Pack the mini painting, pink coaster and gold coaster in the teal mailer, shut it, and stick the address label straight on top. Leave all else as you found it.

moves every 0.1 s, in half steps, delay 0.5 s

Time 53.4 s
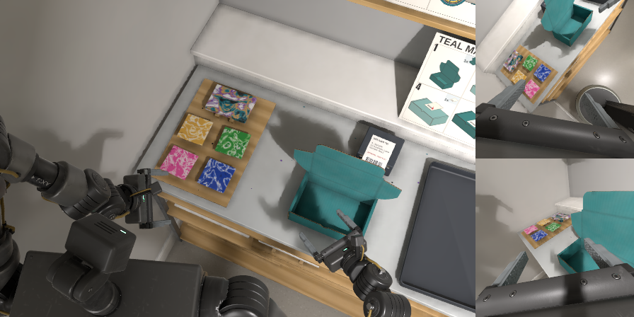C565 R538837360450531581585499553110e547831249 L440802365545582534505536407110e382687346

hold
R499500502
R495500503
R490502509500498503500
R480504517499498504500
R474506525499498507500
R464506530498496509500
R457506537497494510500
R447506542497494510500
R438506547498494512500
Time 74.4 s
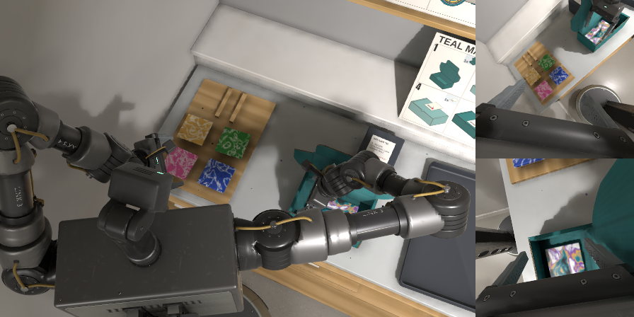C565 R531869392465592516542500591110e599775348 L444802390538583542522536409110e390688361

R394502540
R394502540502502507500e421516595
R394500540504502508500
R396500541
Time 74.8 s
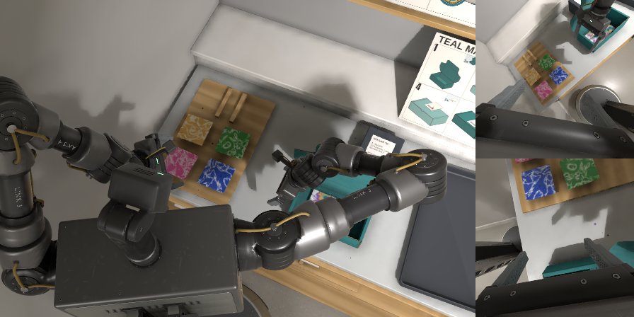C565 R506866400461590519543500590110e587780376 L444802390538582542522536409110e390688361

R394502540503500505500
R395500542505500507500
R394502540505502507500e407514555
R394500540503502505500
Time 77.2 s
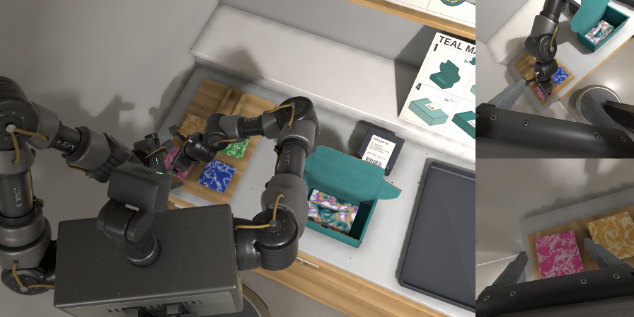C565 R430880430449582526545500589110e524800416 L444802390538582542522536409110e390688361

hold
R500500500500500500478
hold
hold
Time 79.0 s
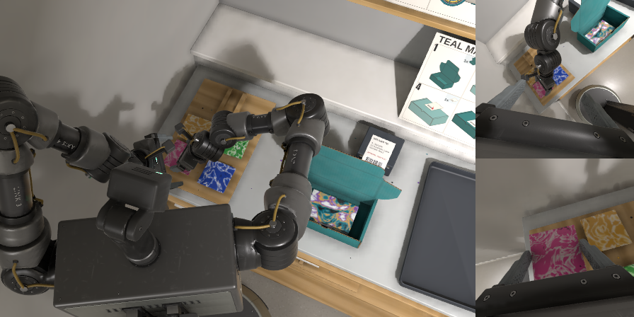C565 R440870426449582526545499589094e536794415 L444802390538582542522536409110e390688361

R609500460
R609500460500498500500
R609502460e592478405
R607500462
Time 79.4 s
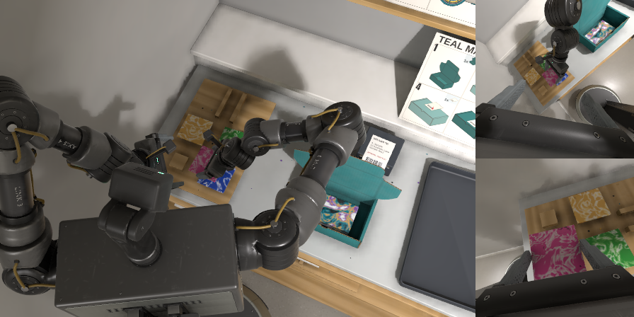C565 R462870419449582526545500589094e558792405 L444802390538582542522536409110e390688361

R607500462
R607500462
R609500460500498500500
R609500460
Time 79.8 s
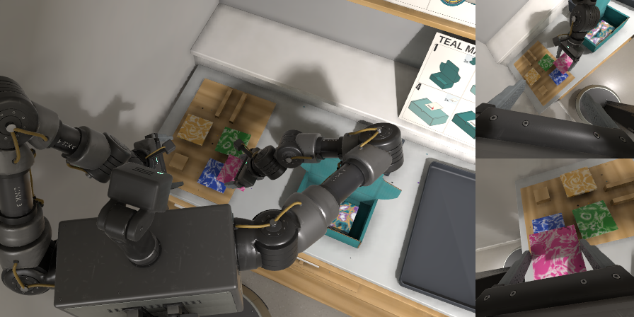C565 R481870412449582525544499590094e574790392 L444802390538582542522536409110e390688361

R609500463
R609500463
R607500462497498500500
R606500463
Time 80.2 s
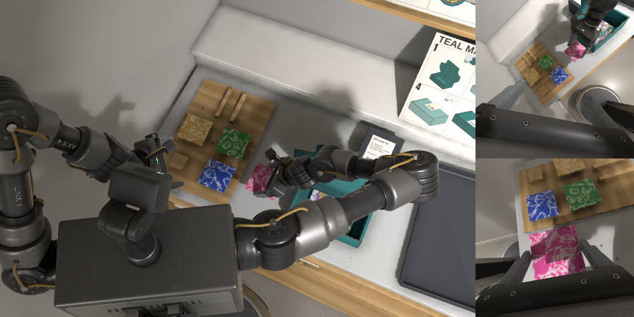C565 R503870404448582525544499590094e590784370 L444802390538582542522536409110e390688361

R602500465
R589500468
R570500475e503486453
R546500486e502494470
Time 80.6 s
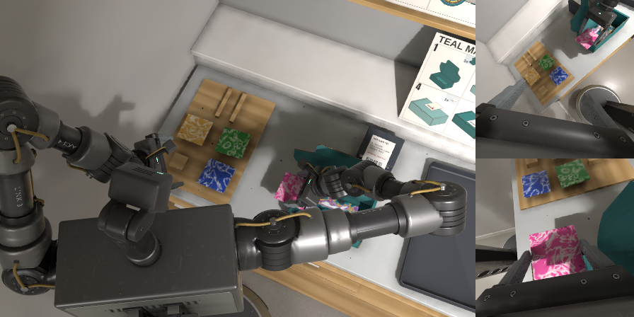C565 R526870396448582525543499590094e599777347 L444802390538582542522536409110e390688361

R519500495e502502486
R504500498e501500496
hold
hold
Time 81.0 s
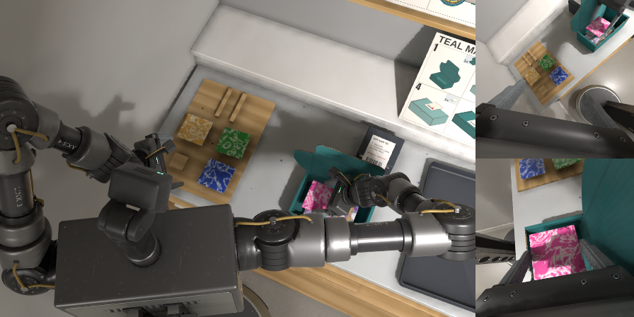C565 R547870389448582524542500591094e601769330 L444802390538582542522536409110e390688361

R497520500
R497540500
R499550502
R500548503
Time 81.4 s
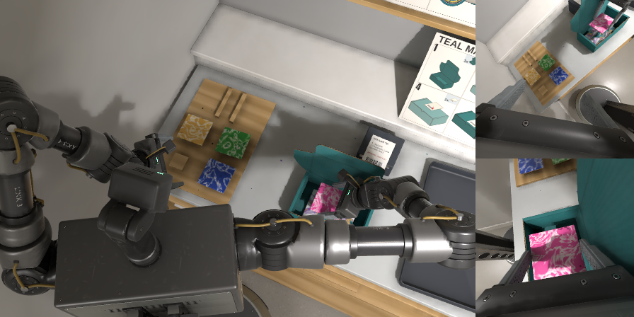C565 R549870388448582524542500591094e601769328 L444802390538582542522536409110e390688361

R500546500
R500544497
R498536499
R498530499
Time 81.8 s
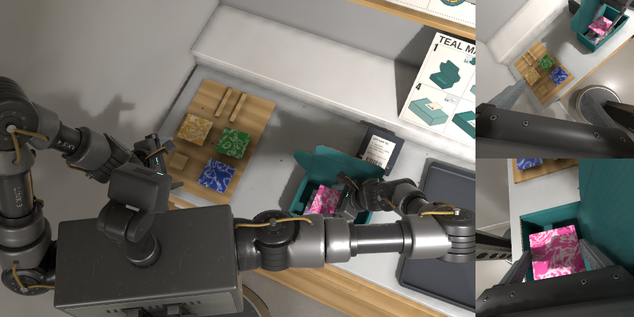C565 R549875388448582524542500591094e601771331 L444802390538582542522536409110e390688361

R500516500
R501506498
hold
R498500499500500500500
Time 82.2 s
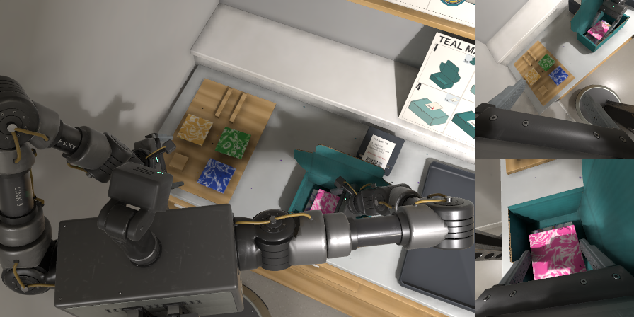C565 R549885388448582524542500591094e600775339 L444802390538582542522536409110e390688361

hold
hold
R500500500500500500511
hold
hold
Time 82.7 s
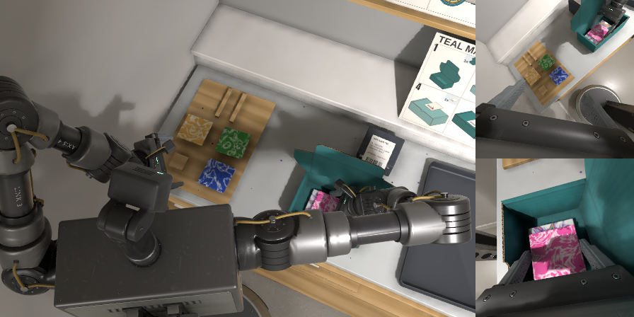C565 R549887388448582524542500591094e600776341 L444802390538582542522536409110e390688361

hold
hold
hold
R499484502
R499456502
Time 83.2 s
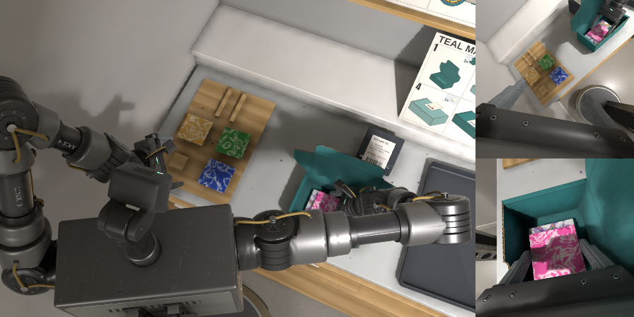C565 R549887388448582524542500591104e600776341 L444802390538582542522536409110e390688361

R490434502
R469424506
R442432514
R414450522
R396468528500498503500
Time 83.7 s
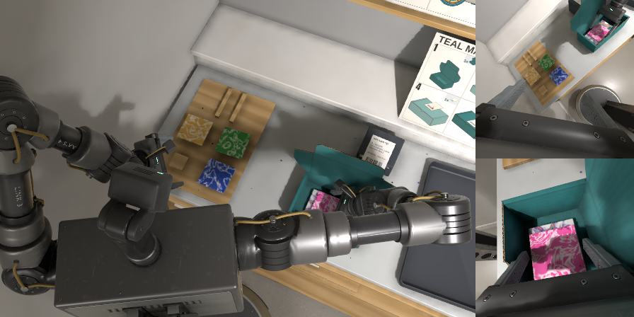C565 R549885388448582524542500591105e601774338 L444802390538583542522536409110e390688361

R391474531
R391478531
R392480533502500501500
R389486533e470530605
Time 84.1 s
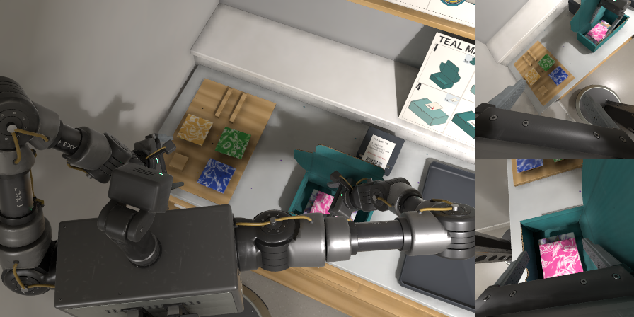C565 R543873389448582525542499591105e601771333 L444802390538582542522536409110e390688361

R388490537500498503500e459530615
R390492541e448530618
R391496540e438528618
R391494540502500501500e430522616
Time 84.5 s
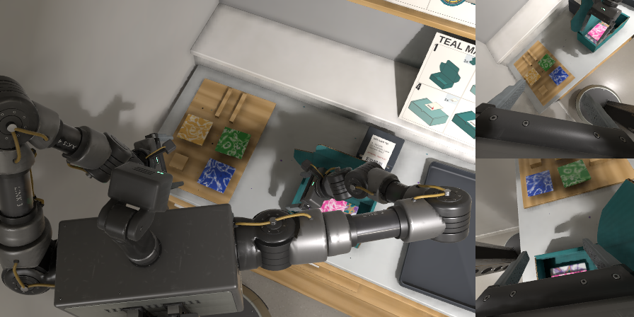C565 R519866396447581524542500591105e598777350 L444802390538583542522536409110e390688361

R391494540
R395496545502500501500
R397496552
R402498559502498501500
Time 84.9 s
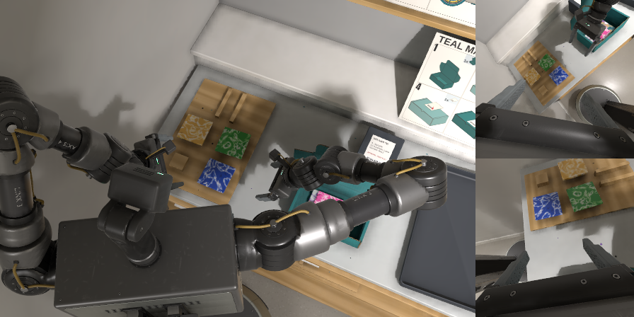C565 R497865404446581524541500591105e588783374 L444802390538583542522536409110e390688361

R408500567502498501500
R415502577502500504500e417504559
R424506585e424498551
R433508593e427498544
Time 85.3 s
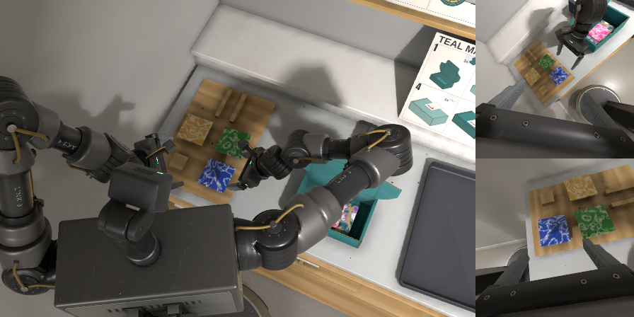C565 R478864412445580524541500591105e576786391 L444802390538582542522536409110e390688361

R442510598502498501500
R454510602
R463512604
R474512590502500501500
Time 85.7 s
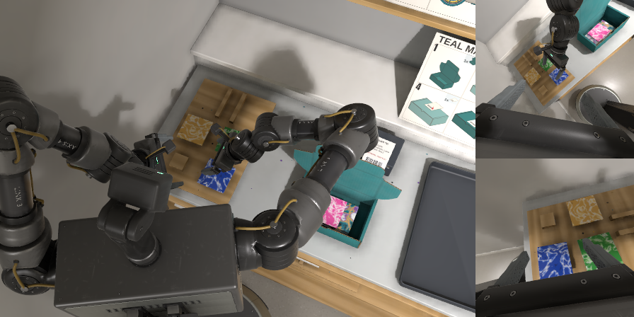C565 R457864427444579525540500592105e554788408 L444802390538582542522536409110e390688361

R481508570
R490506544
R496502520
hold
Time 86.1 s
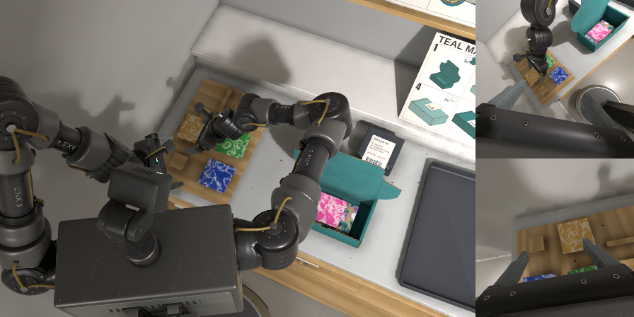C565 R446866445443578524539500592105e543789414 L444802390538582542522536409110e390688361

hold
hold
hold
hold
